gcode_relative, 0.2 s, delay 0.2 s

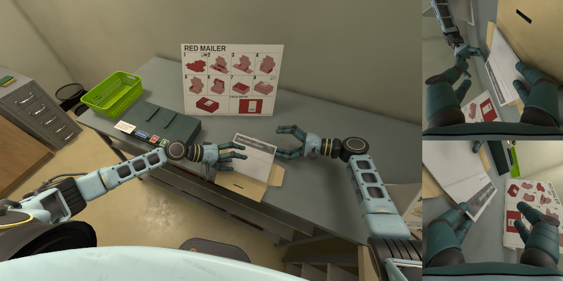R 542 -182 863, 24 91 -34, 46 20 87, 79, tips 18 -48 131, 19 48 131, -19 48 131, -19 -48 131. L 436 -20 858, 23 -90 -37, -7 37 -93, 77, tips 18 46 131, 19 -48 131, -19 -48 131, -19 47 131. Base. Head 10 54. Camera 124 12 1396, 57 10 -81, 18 -98 0

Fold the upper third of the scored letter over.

T1 G91 G1 X-6.2 Y10.2 Z15.8 A0.0 B-0.4 C1.7 S79.6
T2 G91 G1 X0.0 Y0.5 Z-0.2 A0.0 B0.0 C0.0 S85.8
T2 M100 (thumb) 1.0 1.4 -0.1
T2 M100 (ring) 0.0 1.4 -0.7
